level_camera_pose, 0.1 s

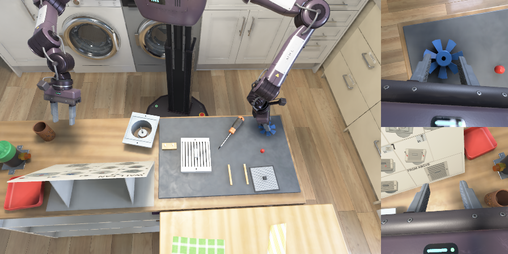R -436 774 450, -12 76 -64, -98 0 18, 53. L 400 943 552, 48 87 -10, -21 0 -98, 47. Base. Camera 1000, 4 87 49, 100 -4 0
R391693363488576436402500518053 L600736388548587490479500402047 B500500500

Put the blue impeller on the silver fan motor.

L602740388548587490479500402047
